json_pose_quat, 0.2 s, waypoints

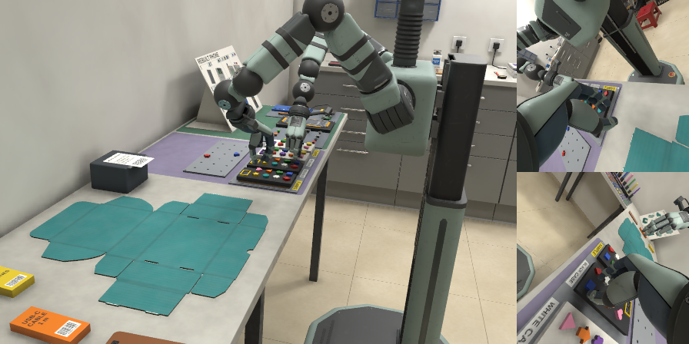R 328 28 46, 0 0 -100, 1 100 0, 15, tips 13 20 105, 12 59 105, 5 36 60, -8 34 55. L 372 286 115, -1 0 -100, 51 86 0, 21, tips 12 -23 105, 20 -56 105, 5 -56 106, -8 -34 55. Base. Camera 48 1477 557, 25 -90 -36, -96 -28 4
{"right": {"position": [0.328, 0.028, 0.046], "rotation": [0.002, -0.007, -1.000, -0.002], "gripper": 0.015, "thumb": [0.013, 0.020, 0.105], "index": [0.012, 0.059, 0.105], "middle": [0.005, 0.036, 0.060], "ring": [-0.008, 0.034, 0.055]}, "left": {"position": [0.372, 0.286, 0.115], "rotation": [0.004, -0.265, -0.964, 0.000], "gripper": 0.021, "thumb": [0.012, -0.023, 0.105], "index": [0.020, -0.056, 0.105], "middle": [0.005, -0.056, 0.106], "ring": [-0.008, -0.034, 0.055]}, "base": [0.000, 0.000, 0.000]}

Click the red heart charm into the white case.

{"right": {"position": [0.329, 0.028, 0.048], "index": [0.012, 0.058, 0.105], "middle": [0.005, 0.036, 0.062], "ring": [-0.008, 0.034, 0.056]}}
